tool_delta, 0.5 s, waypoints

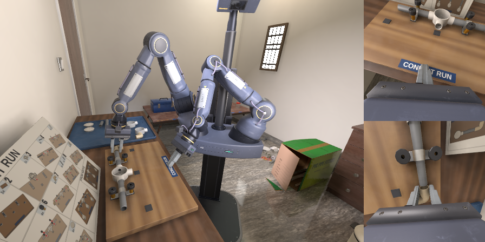R -305 436 697, -16 98 -7, -90 -17 -39, 26. L -33 442 608, -56 73 -39, -58 -1 82, 0. Base. Camera 478, 1 36 93, 100 -4 0

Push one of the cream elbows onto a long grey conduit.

R529507441500503486475 L482498507501494501501 B500500500
